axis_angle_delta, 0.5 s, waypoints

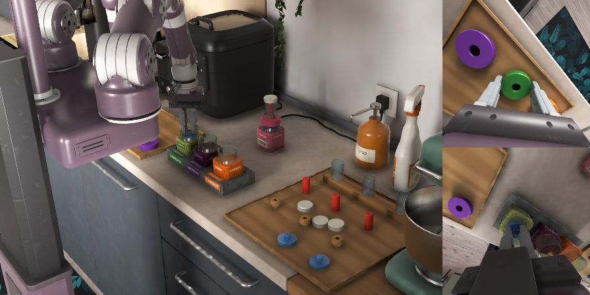R 408 145 105, 1 0 -100, 69 -72 1, 17. L 349 388 26, -1 0 -100, -57 82 0, 59. Base. Camera -495 -1311 914, 51 73 -46, 81 -59 -5

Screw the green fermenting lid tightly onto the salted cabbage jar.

right position: -0.5 -4.3 6.0; rotation: 0.06 0.04 -1.00 6.0; gripper: 1.8
left position: 0.0 0.0 0.1; rotation: -0.33 -0.63 -0.70 0.6; gripper: 5.1
base: 0.0 0.0 0.0
